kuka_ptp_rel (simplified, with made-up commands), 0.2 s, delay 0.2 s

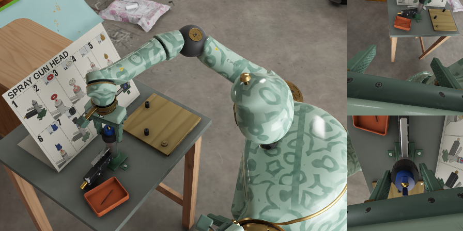R joints 135 12 -112 73 -91 101 -58, 604 -64 136, 0 0 -100, 99 -15 0, 56. L joints 78 79 31 142 -88 127 -4, 276 272 317, 61 -45 -65, -59 -80 -1, 110. Torso joints 157. Base. Camera 213 651 1125, 17 -64 -75, -96 -27 1

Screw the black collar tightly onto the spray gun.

R: PTP_REL {A1 0.02, A2 0.10, A3 0.02, A4 0.12, A5 0.00, A6 -0.01, A7 -7.33}
L: PTP_REL {A1 0.02, A2 0.05, A3 -0.06, A4 0.01, A5 0.06, A6 -0.09, A7 0.04}
